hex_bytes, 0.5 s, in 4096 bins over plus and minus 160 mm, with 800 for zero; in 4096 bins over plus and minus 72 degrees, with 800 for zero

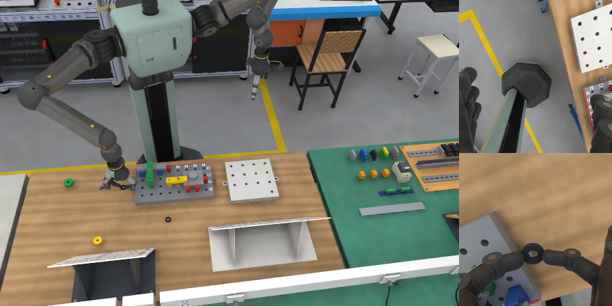R -405 1306 884, 0 100 -1, -98 0 19, 19, tips 0 -22 129, 23 88 140, 0 15 131, -23 91 138. L 163 1026 1244, 0 100 0, -27 0 -96, 126, tips 0 76 145, 23 -74 147, 0 -74 147, -23 -74 147. Base. Camera 1379, 3 77 64, 100 -4 0

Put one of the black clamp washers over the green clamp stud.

4B34C25427F67F9680F718008008008008008008008008008008008008057FD802800800800000800800800800800800800800800800800800800800800
